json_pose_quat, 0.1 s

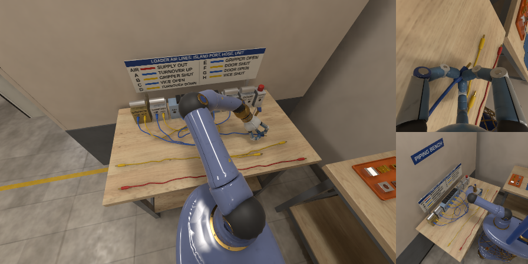R 433 -317 38, -30 -61 -73, -94 5 35, 8, tips 0 -13 132, 7 5 129, -12 8 133. Base. Head -12 52. Camera 14 135 710, 60 -13 -79, -21 -98 0
{"arm": {"position": [0.433, -0.317, 0.038], "rotation": [0.352, 0.680, -0.635, 0.105], "gripper": 0.008, "thumb": [0.000, -0.013, 0.132], "index": [0.007, 0.005, 0.129], "middle": [-0.012, 0.008, 0.133]}, "base": [0.000, 0.000, 0.000], "head": [-0.209, 0.907]}

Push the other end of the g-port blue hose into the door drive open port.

{"arm": {"position": [0.436, -0.318, 0.046], "rotation": [0.375, 0.673, -0.628, 0.111], "gripper": 0.000, "thumb": [0.000, -0.002, 0.124], "index": [0.004, 0.003, 0.128], "middle": [0.000, -0.004, 0.120]}}
